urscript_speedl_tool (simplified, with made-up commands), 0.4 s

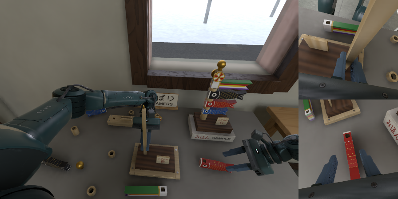R 303 521 265, -71 68 15, 20 0 98, 48. L -17 511 318, -7 65 -76, -100 0 9, 11. Base. Camera 593, 0 63 78, 100 0 0

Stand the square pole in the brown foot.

right: speedl(in_tool([0.000, 0.000, 0.000, 0.00, 0.00, 0.00]), a=5)
right: rq_move(143)
left: speedl(in_tool([0.000, 0.000, 0.000, 0.00, 0.00, 0.00]), a=5)
left: rq_move(192)
set_base([0.000, 0.000, 0.000])
